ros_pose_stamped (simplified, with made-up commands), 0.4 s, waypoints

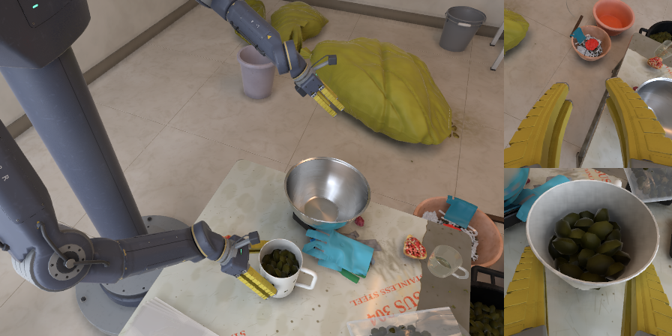R 552 -175 79, 81 6 -59, 7 -100 0, 110. L 707 320 287, 72 1 -69, 20 -96 19, 51. Camera 548 -622 979, -8 67 -73, 99 12 0
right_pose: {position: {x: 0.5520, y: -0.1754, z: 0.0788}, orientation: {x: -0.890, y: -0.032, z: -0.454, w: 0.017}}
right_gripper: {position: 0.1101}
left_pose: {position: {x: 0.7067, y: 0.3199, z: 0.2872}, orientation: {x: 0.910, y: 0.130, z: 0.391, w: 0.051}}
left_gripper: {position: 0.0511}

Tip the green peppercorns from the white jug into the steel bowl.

right_pose: {position: {x: 0.5629, y: -0.1746, z: 0.0739}, orientation: {x: -0.891, y: -0.032, z: -0.452, w: 0.017}}
left_pose: {position: {x: 0.7067, y: 0.3200, z: 0.2873}, orientation: {x: 0.910, y: 0.130, z: 0.391, w: 0.051}}
left_gripper: {position: 0.0503}
